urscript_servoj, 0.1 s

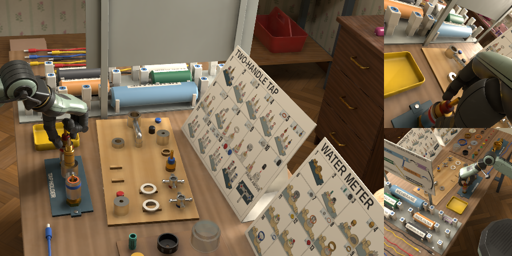R joints -20 -11 119 17 -72 -26, 439 212 95, 4 4 -100, 70 72 5, 16, tips 17 31 149, 23 79 150, 8 54 84, -13 50 74. Torso joints 757. Base. Camera 620 -978 929, 10 83 -55, 99 -6 9
servoj([-0.3481, -0.1859, 2.0822, 0.3008, -1.2619, -0.4470])
rq_move(219)
set_thumb([0.017, 0.031, 0.149])
set_index([0.023, 0.079, 0.150])
set_middle([0.008, 0.054, 0.084])
set_ring([-0.013, 0.050, 0.074])
set_torso([0.757])
set_base([0.000, 0.000, 0.0000])

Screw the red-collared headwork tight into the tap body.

servoj([-0.3494, -0.1862, 2.0827, 0.2993, -1.2613, -0.4456])
rq_move(239)
set_thumb([0.002, 0.039, 0.148])
set_index([0.038, 0.072, 0.150])
set_middle([0.009, 0.054, 0.083])
set_ring([-0.013, 0.050, 0.073])
